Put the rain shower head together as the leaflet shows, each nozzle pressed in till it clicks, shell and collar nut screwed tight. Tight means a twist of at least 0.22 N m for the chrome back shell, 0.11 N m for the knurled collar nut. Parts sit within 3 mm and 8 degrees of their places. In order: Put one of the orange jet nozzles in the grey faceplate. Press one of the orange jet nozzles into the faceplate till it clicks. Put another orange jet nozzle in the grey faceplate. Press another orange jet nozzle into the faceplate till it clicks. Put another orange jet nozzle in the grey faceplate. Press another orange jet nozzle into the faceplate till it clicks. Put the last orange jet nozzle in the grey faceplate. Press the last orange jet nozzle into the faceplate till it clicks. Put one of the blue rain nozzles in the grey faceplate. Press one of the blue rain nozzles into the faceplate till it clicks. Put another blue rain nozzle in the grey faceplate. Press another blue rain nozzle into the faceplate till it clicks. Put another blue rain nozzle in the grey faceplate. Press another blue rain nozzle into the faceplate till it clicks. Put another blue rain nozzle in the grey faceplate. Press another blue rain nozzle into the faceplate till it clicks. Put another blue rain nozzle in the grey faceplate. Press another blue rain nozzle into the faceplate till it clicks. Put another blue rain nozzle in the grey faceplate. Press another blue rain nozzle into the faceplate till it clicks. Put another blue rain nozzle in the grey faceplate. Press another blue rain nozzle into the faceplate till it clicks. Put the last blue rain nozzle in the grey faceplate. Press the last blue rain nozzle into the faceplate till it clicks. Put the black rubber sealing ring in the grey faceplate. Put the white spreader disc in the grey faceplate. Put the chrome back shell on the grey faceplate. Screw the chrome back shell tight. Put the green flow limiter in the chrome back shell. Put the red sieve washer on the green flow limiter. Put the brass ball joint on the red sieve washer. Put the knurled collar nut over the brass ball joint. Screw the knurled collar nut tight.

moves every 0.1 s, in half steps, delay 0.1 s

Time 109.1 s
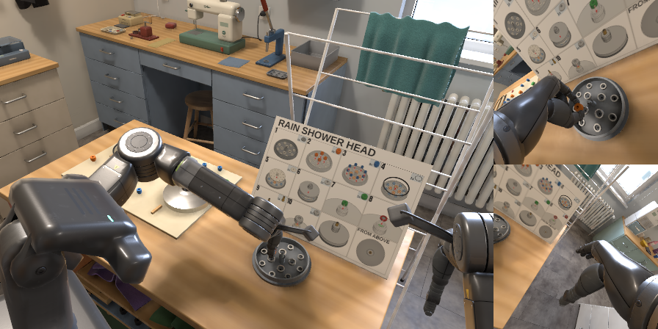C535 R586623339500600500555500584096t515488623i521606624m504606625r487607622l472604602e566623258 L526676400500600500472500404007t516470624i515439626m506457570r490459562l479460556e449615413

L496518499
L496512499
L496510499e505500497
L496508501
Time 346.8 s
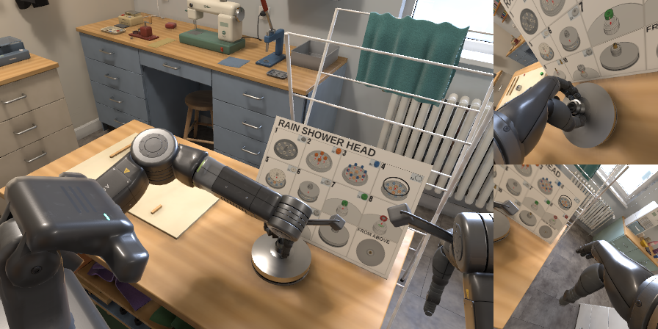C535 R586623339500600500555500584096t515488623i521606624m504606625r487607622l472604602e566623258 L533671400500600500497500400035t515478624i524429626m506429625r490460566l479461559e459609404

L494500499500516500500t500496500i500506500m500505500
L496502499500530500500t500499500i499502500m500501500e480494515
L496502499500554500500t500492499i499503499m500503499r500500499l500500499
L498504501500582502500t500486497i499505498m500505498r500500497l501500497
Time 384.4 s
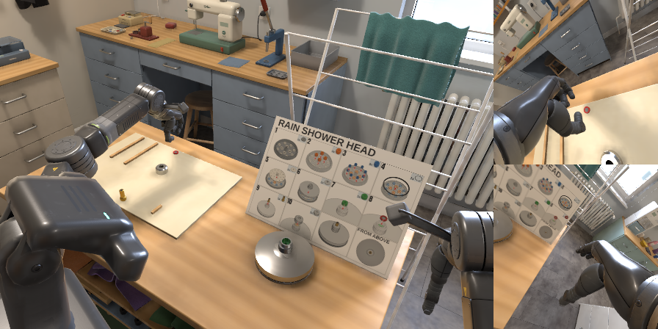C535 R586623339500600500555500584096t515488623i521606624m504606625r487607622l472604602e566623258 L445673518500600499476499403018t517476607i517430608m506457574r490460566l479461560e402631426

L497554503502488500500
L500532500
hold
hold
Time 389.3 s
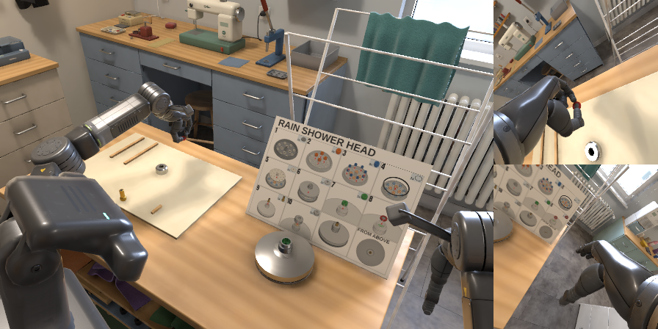C535 R586623339500600500555500584096t515488623i521606624m504606625r487607622l472604602e566623258 L462661496500600501456501410006t518469607i518439608m506456565r490458558l478459552e392630425

L584498387498522500500
L581500391498522500500
L584498389498522500500e517496504
L586498388498522500500e526492504
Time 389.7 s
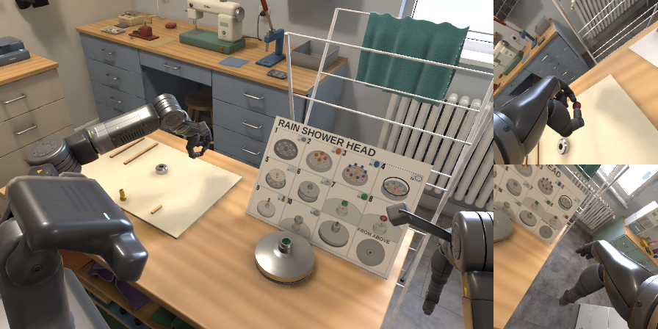C535 R586623339500600500555500584096t515488623i521606624m504606625r487607622l472604602e566623258 L477661476500600501444501417006t518469607i518439608m506456565r490458558l478459552e392630425

L584498389500522500500e533494506
L582498389500520500500e540496506
L582500389498520500500e550494506
L583494391498522500500e557490504
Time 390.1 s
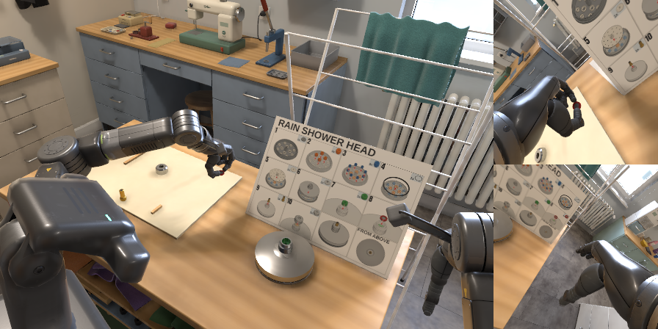C535 R586623339500600500555500584096t515488623i521606624m504606625r487607622l472604602e566623258 L495661453501600501432501426006t518469607i518439608m506456565r490458558l478459552e400629426

L581500391498522500500e563494504
L581498391500522500500e570496501
L582498389500522500500e579492497
L581496391500520500500e582490492
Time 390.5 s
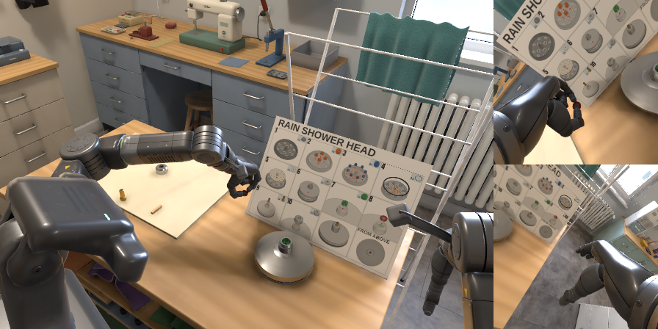C535 R586623339500600500555500584096t515488623i521606624m504606625r487607622l472604602e566623258 L512661430500600501421501438006t518469607i518439608m506456565r490458558l478459552e415627426

L579498392498520500500e583492488
L575500397498522500500e582494484
L567506407500522500500e575496482
L554512425500522498500
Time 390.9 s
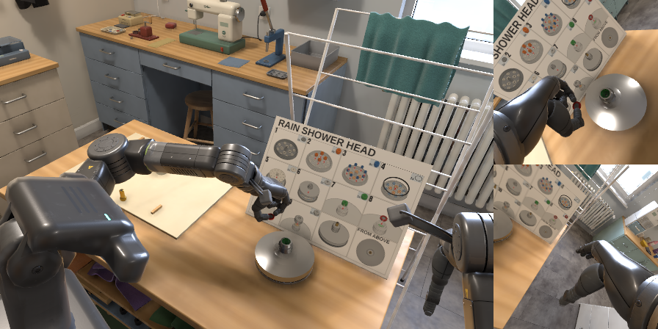C535 R586623339500600500555500584096t515488623i521606624m504606625r487607622l472604602e566623258 L528662409500600500413500451006t518469607i518439608m506456565r490458558l478459552e432625422

L541518444500520498500
L523524467498514500500
L508524485498508500500
L499516498
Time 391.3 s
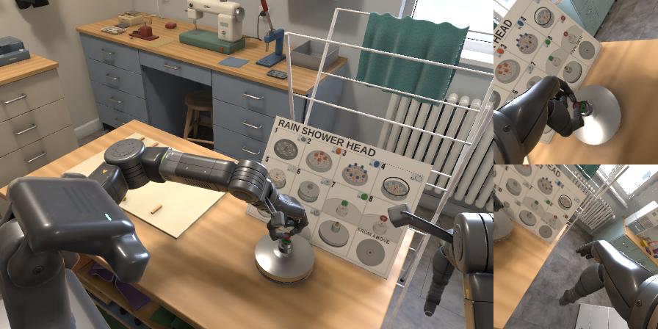C535 R587623339500600500555500584096t515488623i521606624m504606625r487607622l472604602e566623258 L534667401500600500408500460006t518469607i518439608m506456565r490458558l478459552e438628421

L498504501500502498500
L498496501
hold
hold
hold
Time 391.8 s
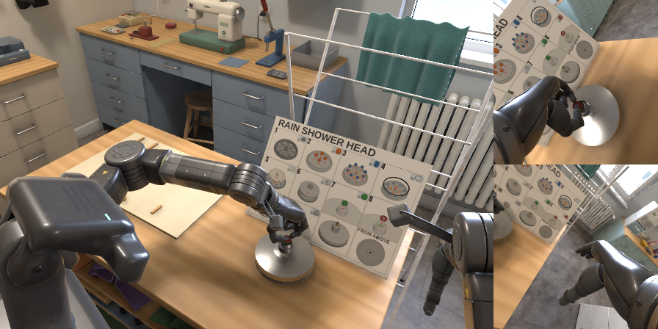C535 R586623339500600500555500584096t515488623i521606624m504606625r487607622l472604602e566623258 L534667401501600500408501461006t518469607i518439608m506456565r490458558l478459552e438628421

L496498501
L495500503
hold
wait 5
L500502502491500502500
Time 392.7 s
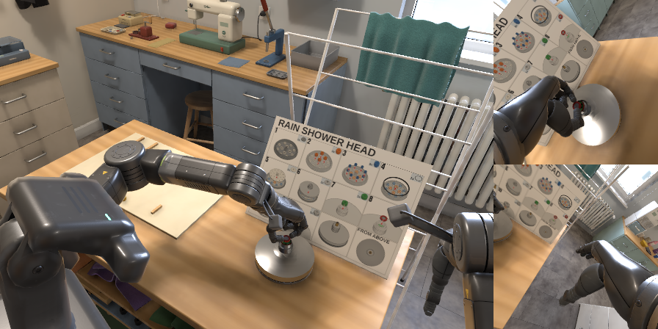C535 R586623339500600500555500584096t515488623i521606624m504606625r487607622l472604602e566623258 L534668401501600500408501461006t518469607i518439608m506456565r490458558l478459552e437629421

L500506502483500504500
L500508502485500502500
L498506501
hold
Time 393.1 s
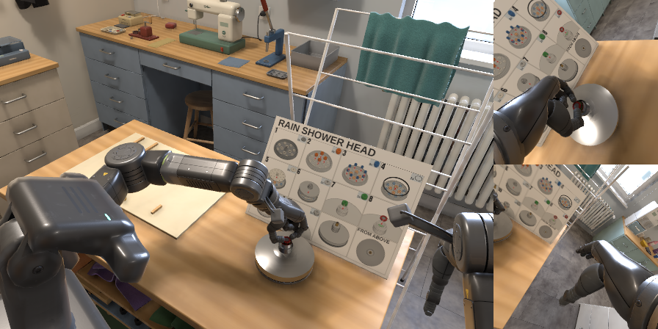C535 R586623339500600500555500584096t515488623i521606624m504606625r487607622l472604602e566623258 L534669401499600491408496461006t518469607i518439608m506456565r490458558l478459552e437631421

L496502499
hold
hold
hold
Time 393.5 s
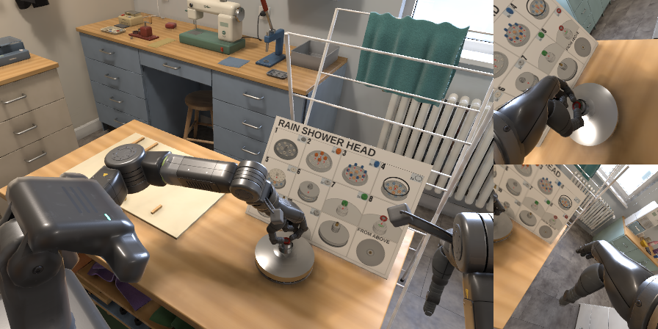C535 R586623339500600500555500584096t515488623i521606624m504606625r487607622l472604602e566623258 L534670401499600492408496461006t518469607i518439608m506456565r490458558l478459552e437631421

L498498500
Li501504499
Lt500499500i500501500
Lt500501500i500499500
Lt500502500i500498500
Lt500503500i500497500
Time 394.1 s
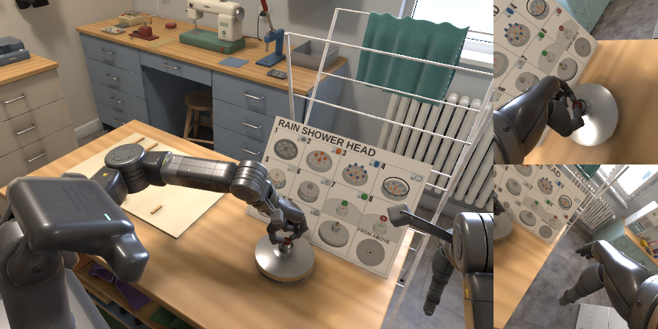C535 R586623339500600500555500584096t515488623i521606624m504606625r487607622l472604602e566623258 L534670401499600492408496461008t518470607i518439608m506456565r490458558l478459552e437631421

Lt500503500i499497500
Lt500505500i499493500m500500502r500500501l500500501
Lt499505500i498491500m500501505r500501504
Lm500501507l501502505
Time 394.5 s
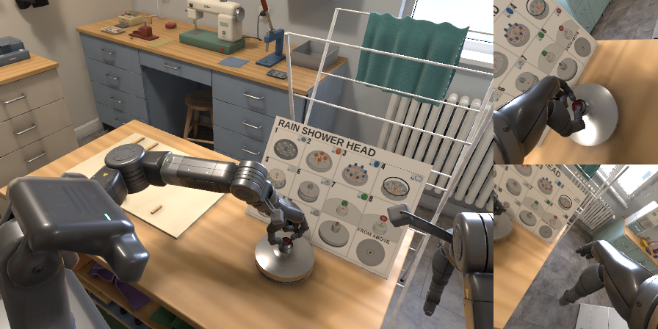C535 R586623339500600500555500584096t515488623i521606624m504606625r487607622l472604602e566623258 L534670401499600492408496461016t518475607i517432608m506456567r490459559l478459553e437631421

Li499498500m500500506l501502505
L498496500502500500500i500501500m500500504r500500502l500500503
L498490500509500498500m500500503r500500502l500500503
L497480497517500498500r500500502l500500502
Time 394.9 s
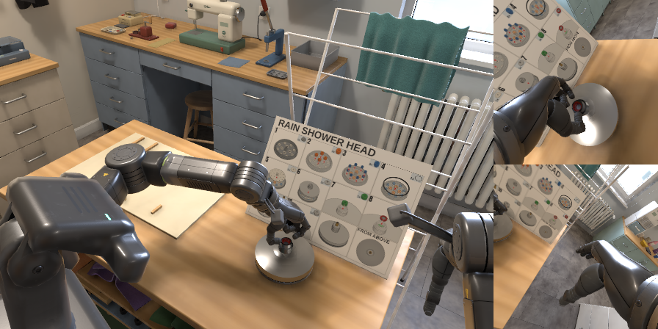C535 R586623339500600500555500584096t515488623i521606624m504606625r487607622l472604602e566623258 L534669401499600494408497461019t517477607i517430608m506456573r490459563l478460557e437630421

L497468497r500500502
L497458497506500500500r500500502
L498458500
L498464500
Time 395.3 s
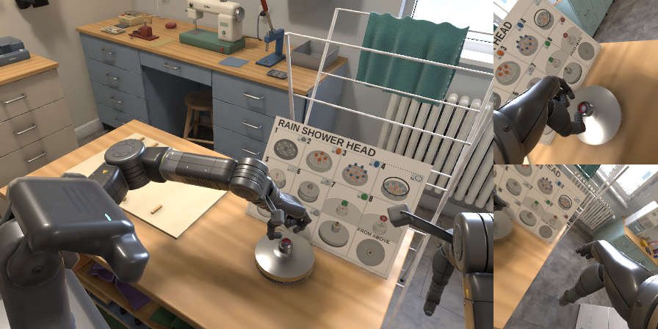C535 R586623339500600500555500584096t515488623i521606624m504606625r487607622l472604602e566623258 L534662401500600500408500461018t517477607i517430608m506457574r490459565l478461559e438626420

L498480501r500500501
hold
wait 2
Lt501502504i500496506m500500504
Lt501511513i501485515m499495523
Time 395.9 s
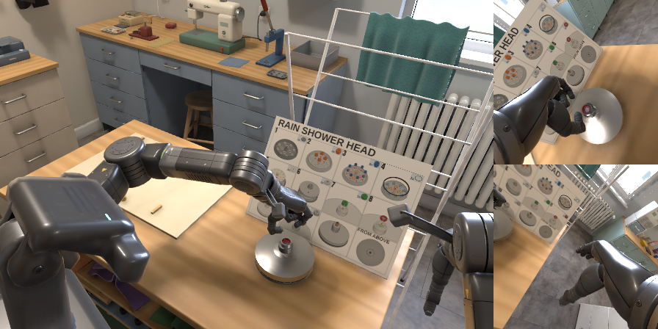C535 R586623339500600500555500584096t515488623i521606624m504606625r487607622l472604602e566623258 L534660401500600500408500461019t517477608i517429609m506457575r490460566l478461559e439625420

Lt501524517i504473517m498472544
Lt498529512i506471509m498448544
Lt499524503i505484502m499448526
Lt498513499i504492499m503462507
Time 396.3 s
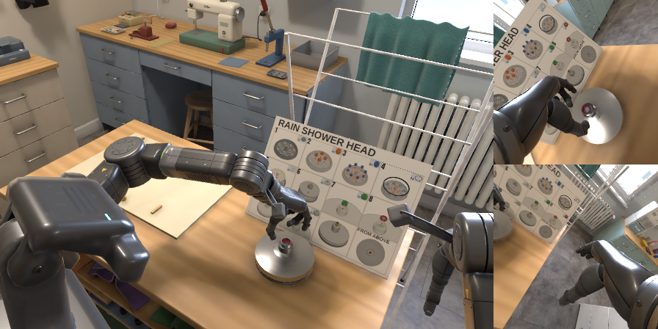C535 R586623339500600500555500584096t515488623i521606624m504606625r487607622l472604602e566623258 L534660401500600500408500461079t517503625i521399625m504420623r490460566l478461559e439625420

hold
hold
Lt499501500
Lm500499500
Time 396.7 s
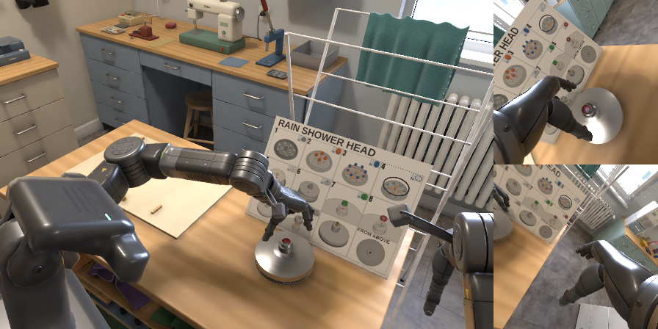C535 R586623339500600500555500584096t515488623i521606624m504606625r487607622l472604602e566623258 L534660401500600500408500461096t515512623i524396625m507394625r490460566l478461559e439625420

L496494499t500498500i500502500m500503500
L487482503498498500500t500492501i500508500m500509500e489484501
L472470512t500486501i500511500m500512500e476482506
L447470524500494498500t500486501m500512500
L422480532500490500500i500509499m500512500
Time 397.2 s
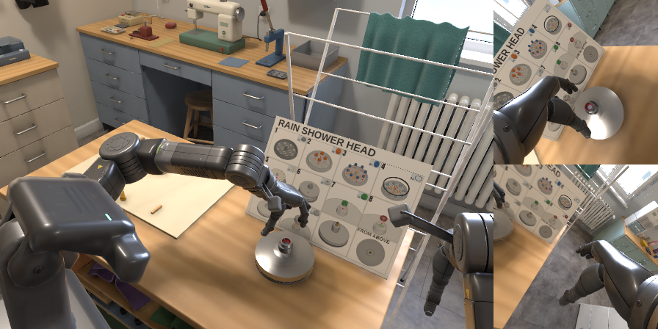C535 R587623339500600500555500584096t515488623i521606624m504606625r487607622l472604602e566623258 L529656404500600500409500459079t515500626i524408625m506406625r490460566l478461559e433623422

L399488542500488500500i500512500m500512500
L382492551500488500500t500498498i500512500m500512500
L375496555500488500500t500493499i500512500m500512500e375510512
L373498555500490502500t500488500i500512500m500512500e374508501
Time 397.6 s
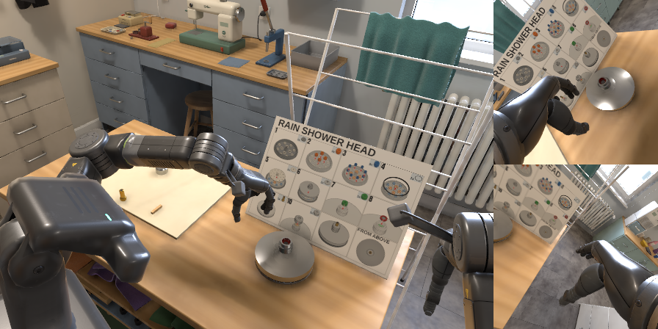C535 R586623339500600500555500584096t515488623i521606624m504606625r487607622l472604602e566623258 L506654414501600500413501451058t515494624i524421625m506421625r490460566l478461559e411625426

L375498553500490502500t500488500i500512500m500512500
L373500555500488502500t500488500i500505500m500505500
L375498555500488500500t500489500i500504500m500505500
L373498555500488502500t500501500i500501500m500501500
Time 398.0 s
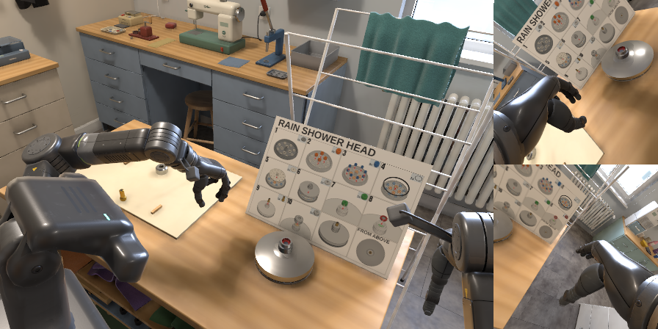C535 R586623339500600500555500584096t515488623i521606624m504606625r487607622l472604602e566623258 L477654427501600500418501443031t515477624i524432625m506432625r490460566l478461559e384628422

L375498553500490502500t500498499i500505499m500505499r500500499l500500499
L375498553500490502500t500499500i500501500m500501500r499500500l500500501
L375498553500488500500t500495500
L373498553500488500500r500500501
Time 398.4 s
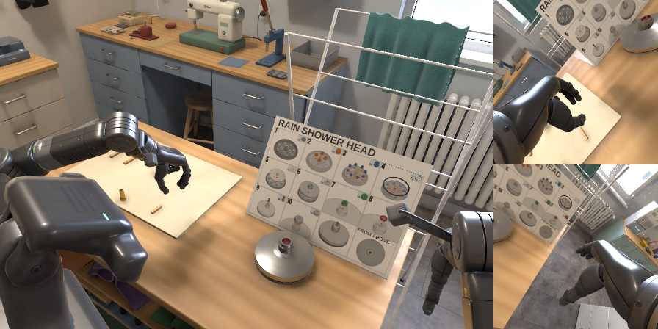C535 R586623339500600500555500584096t515488623i521606624m504606625r487607622l472604602e566623258 L454654437501600500422500438028t515477624i524434625m506434625r490460566l478461560e361633411

L375498553500488500500t500499500
L375500553500488502500t500496499i500503499m500502499r500500499l501500499
L384512549500490502500t500498500i500499500m500499500r500500499l501500500e444518443
L394530545500490500500t500498500i500501500m500501500e454522445
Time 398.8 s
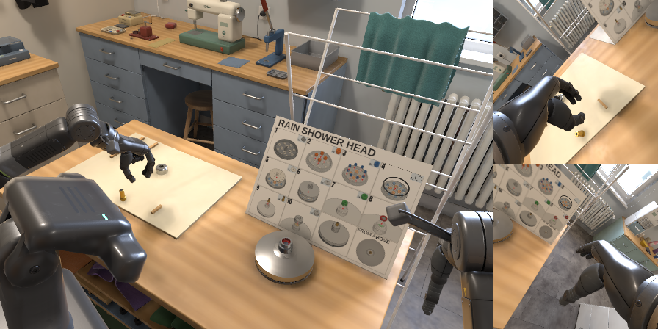C535 R586623339500600500555500584096t515488623i521606624m504606625r487607622l472604602e566623258 L428655448500600500427500432024t516473624i524435625m506434625r490460566l479461559e347636398

L422550532500488500500t500495499i500502499m500502499r500500498l500500498
L454560517500488502500i500503499m500503499r500500497
L480556507501492502500t499501501i500498501m500499501r500500501l500500501
L493542502502496500500i500497501m500497501l500500502
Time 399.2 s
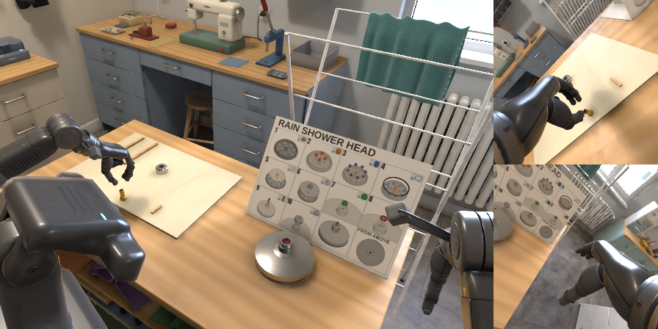C535 R586623339500600500555500584096t515488623i521606624m504606625r487607622l472604602e566623258 L417667453500600499432500426019t515470623i524436625m506436624r490460564l479461558e341638390

L499524498
Lt500501500m500499500
L500498498
hold
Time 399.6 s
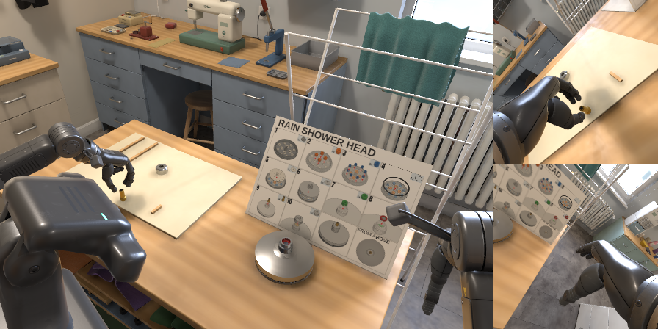C535 R586623339500600500555500584096t515488623i521606624m504606625r487607622l472604602e566623258 L416670454500600500433500426025t515473624i524433625m506433625r490460566l478461560e340638389

hold
hold
L503498497
hold
L503498497
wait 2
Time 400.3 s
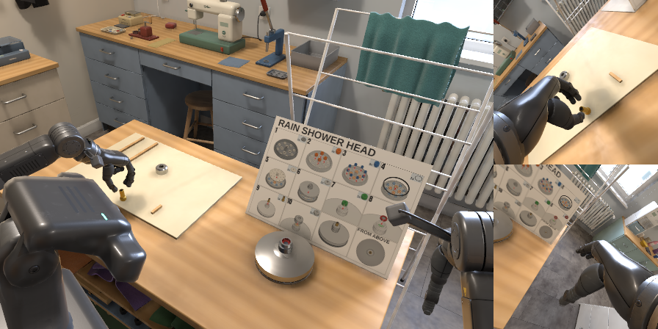C535 R586623339500600500555500584096t515488623i521606624m504606625r487607622l472604602e566623258 L417670453500600500433500426025t515473624i524433625m506433625r490460566l478461560e340638389

hold
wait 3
L499514498
L497528497
L497528497
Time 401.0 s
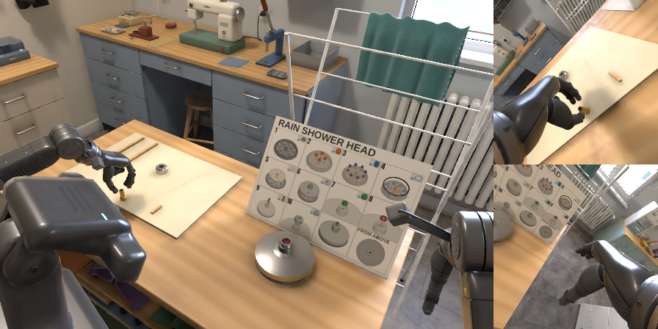C535 R586623339500600500555500584096t515488623i521606624m504606625r487607622l472604602e566623258 L417673453500600500433500426025t515473624i524433625m506433625r490460566l478461560e339638388

L499516498500498500500
L500506498
hold
hold
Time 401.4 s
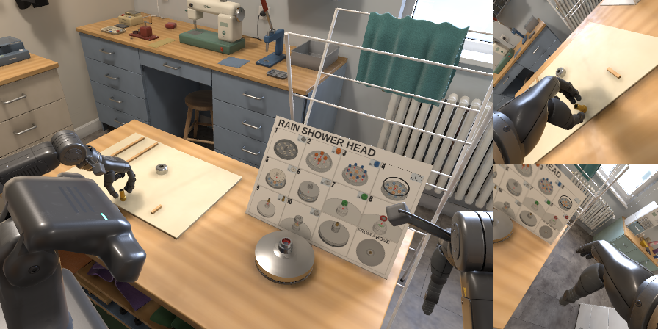C535 R586623339500600500555500584096t515488623i521606624m504606625r487607622l472604602e566623258 L417676453500600500433500425025t515473624i524433625m506433625r490460566l478461560e339638388

L499498498
Lt500497500i500502500m500503500
Lt500495500i500505500m500505500
Lt500495500m500505500
Lt500496500i500505500m500505500
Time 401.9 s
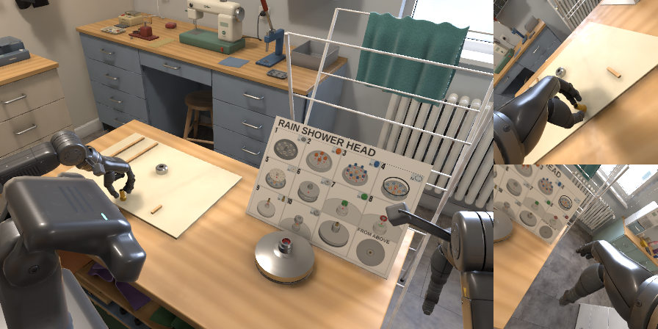C535 R586623339500600500555500584096t515488623i521606624m504606625r487607622l472604602e566623258 L416676453500600500433500425017t515469624i524437625m506438625r490460566l478461560e339638387

Lt500496500i500505500m500505500
Lt500496500i500505500m500505500
Lt500496500i500505500m500505500
Lt500501500i500505500m500505500
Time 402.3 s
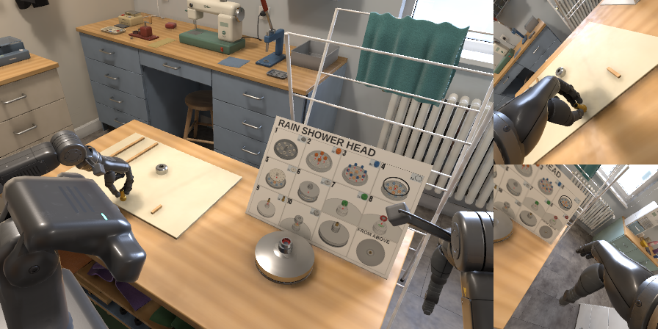C535 R586623339500600500555500584096t515488623i521606624m504606625r487607622l472604602e566623258 L416676453500600500433500425008t515466625i524443626m506443626r490460566l478461560e339638387

Lt500498499i500501499m500501499
Lt501493498i499502499m500502498r500500498l500500499
L500494498t501490497r500500497l501500497
L500478498500502500500t501492498
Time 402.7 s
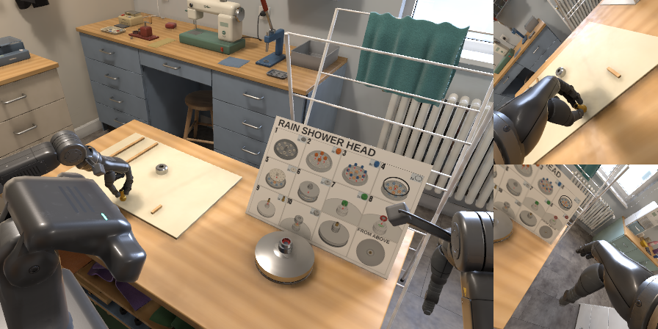C535 R586623339500600500555500584096t515488623i521606624m504606625r487607622l472604602e566623258 L416676453500600500433500425007t515465624i524443626m507443625r490460565l478461559e339638387

L502456499500504500500i499503499m499503499r500500497l501500497
L507432496500506500500t500495499r500500497l500500498
L517416492500508500500l500500498e518502527
L545410478500510500500r500500497l500500498e532500545
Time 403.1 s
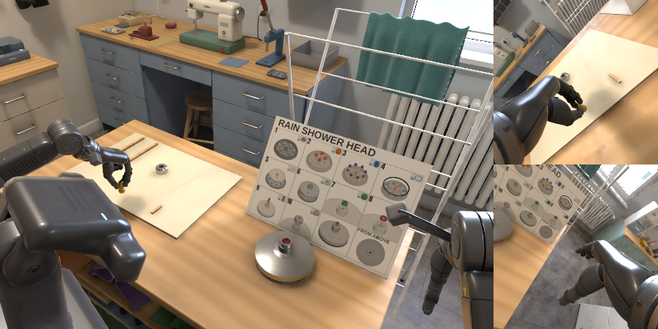C535 R586623339500600500555500584096t515488623i521606624m504606625r487607622l472604602e566623258 L419661452500600500430500429007t515465624i523443626m506443625r490460561l479460555e341638391

L575416465500510500500
L601444453500510502500
L617474447500512502500t500494498r500499499l500499499
L623494444500512500500
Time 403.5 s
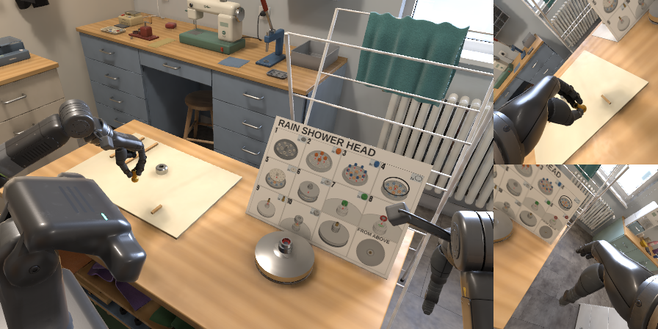C535 R586623339500600500555500584096t515488623i521606624m504606625r487607622l472604602e566623258 L437652444499600499425499434007t515465624i523443625m506443625r490460559l479460554e352635403

L624498443500510498500
L624498443500510498500
L622498442500510500500
L622498442500510500500e602474555
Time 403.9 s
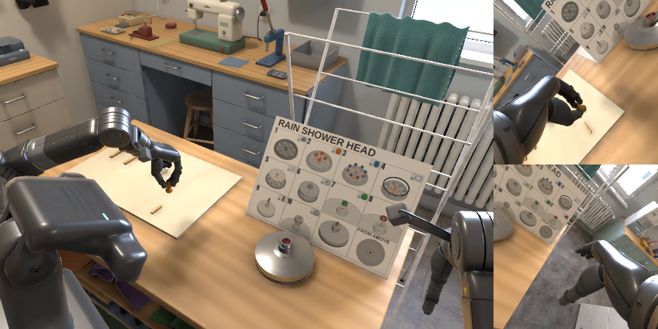C535 R586623339500600500555500584096t515488623i521606624m504606625r487607622l472604602e566623258 L463652433499600499420499439006t515464624i523443626m506443625r490459559l478459553e370631416

L621496444500510498500
L621494444500510498500
L622498442500512500500
L622498442500512500500
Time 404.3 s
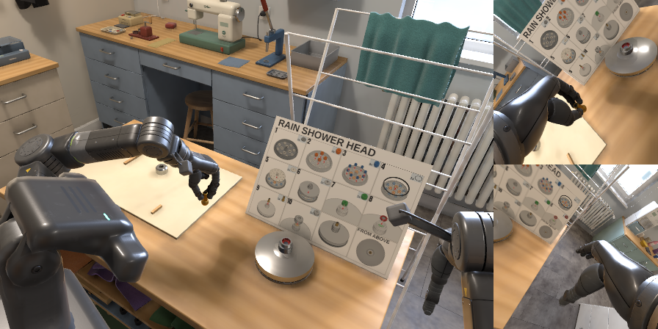C535 R586623339500600500555500584096t515488623i521606624m504606625r487607622l472604602e566623258 L492652420499600499415499447006t515464624i523443626m506443625r490459559l478459553e394626425

L619498445500510498500e624480508
L619498445500510498500e622478498
L619496445500510498500
L612500448500510498500
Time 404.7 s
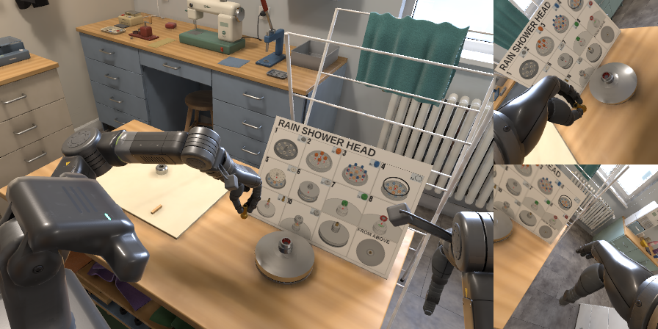C535 R586623339500600500555500584096t515488623i521606624m504606625r487607622l472604602e566623258 L514652409499600499412499452006t515464624i523443626m506443625r490459559l478459553e420622425

L601504453500510498500
L580512462500510498500t499495499r500499499
L561518472500510498500
L533524486500508498500
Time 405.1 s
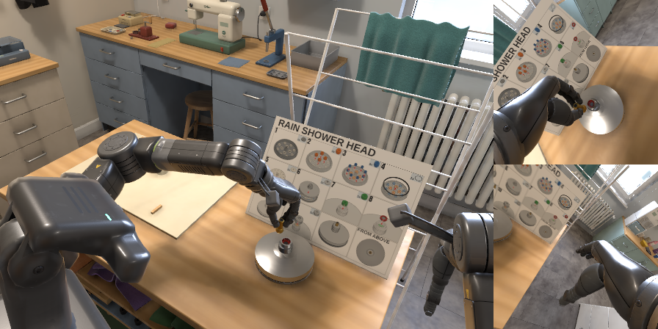C535 R587623339500600500555500584096t515488623i521606624m504606625r487607622l472604602e566623258 L533655401499600500408499460007t514465624i523443625m506443625r490458558l478459553e438623420

L512524495e509508498
L500514500
hold
hold
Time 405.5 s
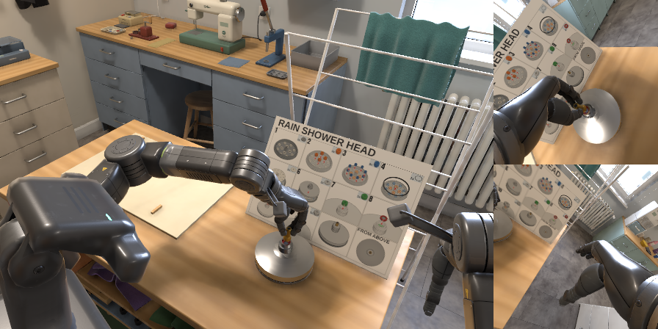C535 R586623339500600500555500584096t515488623i521606624m504606625r487607622l472604602e566623258 L534658400500600500408499460007t514465624i523443625m506443625r490458558l478459553e439624420

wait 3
L496498501
hold
L496498501
hold
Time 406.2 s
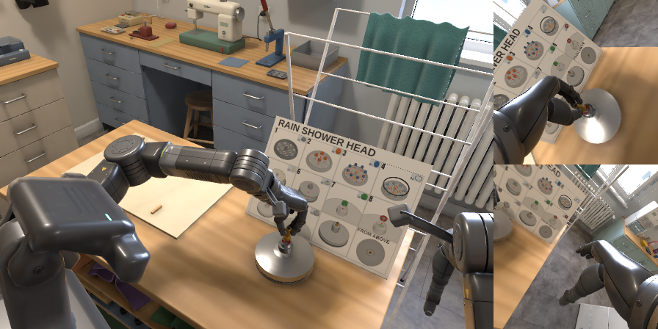C535 R586623339500600500555500584096t515488623i521606624m504606625r487607622l472604602e566623258 L534658401500600500408499460007t514465624i523443625m506443625r490458558l478459553e439624420

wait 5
L496502499501500496500
L494506499502500492500
L494508499
L496508499
